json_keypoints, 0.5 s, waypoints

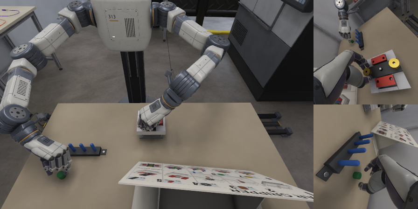R 776 -177 41, 57 0 -82, 0 100 0, 24, tips 15 20 125, 15 73 126, 6 44 74, -10 40 66, -21 39 60. L 623 142 93, -1 0 -100, -22 97 0, 24, tips 15 -27 124, 23 -67 125, 6 -65 125, -10 -41 57, -22 -41 52. Camera 980 152 607, -67 2 -74, 2 100 1
{"right": {"points": [708.2, -177.2, 139.8, 776.6, -198.5, 41.1, 776.4, -154.9, 41.2], "thumb": [14.8, 19.8, 124.6], "index": [15.1, 73.1, 125.8], "middle": [6.3, 43.7, 74.5], "ring": [-9.8, 40.2, 65.9], "little": [-21.4, 39.0, 59.6]}, "left": {"points": [624.1, 142.2, 213.5, 618.3, 164.0, 93.5, 628.3, 120.7, 93.4], "thumb": [15.2, -26.7, 124.4], "index": [22.7, -66.9, 125.0], "middle": [5.7, -65.2, 124.8], "ring": [-10.0, -41.3, 56.9], "little": [-22.2, -40.9, 51.8]}}

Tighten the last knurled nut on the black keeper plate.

{"right": {"points": [708.3, -177.6, 139.7, 776.6, -199.1, 41.0, 776.4, -155.3, 41.0], "thumb": [14.5, 20.3, 124.9], "index": [14.9, 73.3, 125.8], "middle": [6.3, 43.7, 74.8], "ring": [-9.9, 39.6, 66.0], "little": [-21.7, 39.0, 59.7]}, "left": {"points": [622.8, 142.7, 213.4, 599.8, 153.4, 93.6, 644.0, 132.0, 93.2], "thumb": [15.5, -23.9, 124.4], "index": [23.9, -68.5, 125.1], "middle": [5.7, -68.2, 125.5], "ring": [-10.0, -40.3, 62.3], "little": [-21.1, -39.6, 57.2]}}
